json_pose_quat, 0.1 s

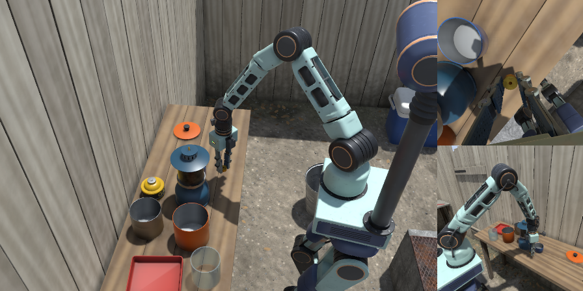R 472 -135 70, 0 0 -100, -52 -85 0, 26. Base. Camera 147 981 1236, 22 -71 -67, -96 -29 -1
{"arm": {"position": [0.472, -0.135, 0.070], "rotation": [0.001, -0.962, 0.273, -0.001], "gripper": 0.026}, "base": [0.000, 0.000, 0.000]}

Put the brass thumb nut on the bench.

{"arm": {"position": [0.472, -0.135, 0.042], "rotation": [0.000, -0.962, 0.272, -0.002], "gripper": 0.021}}
